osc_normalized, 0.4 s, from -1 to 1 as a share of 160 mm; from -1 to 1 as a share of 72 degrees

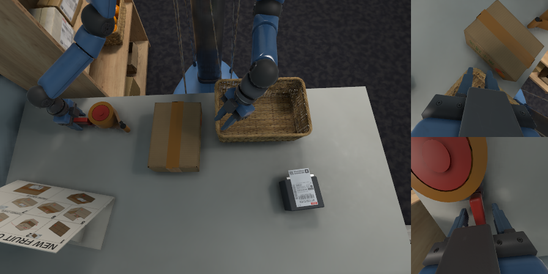R 430 -578 25, 0 0 -100, 100 -4 0, 56. L 520 31 190, 29 -48 -83, -85 -52 1, 30. Base. Camera 789 -14 879, -30 -2 -95, 3 100 -3

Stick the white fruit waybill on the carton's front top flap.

[-0.006, 0.005, 0.348, 0.000, 0.000, 0.000, -0.20, 0.000, 0.000, 0.000, 0.000, 0.000, 0.000, 0.36, 0.000, 0.000, 0.000]
